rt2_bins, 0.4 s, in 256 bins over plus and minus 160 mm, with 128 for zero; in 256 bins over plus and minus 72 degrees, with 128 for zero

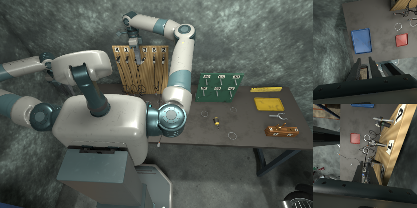R 621 -30 384, -18 -9 -98, 98 0 -19, 14. L 403 389 308, 0 0 -100, 0 -100 0, 30. Base. Camera -282 -230 1131, 60 7 -80, 6 -100 -5

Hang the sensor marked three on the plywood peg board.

0 136 128 125 127 115 128 255 128 128 128 128 128 128 195 128 128 128
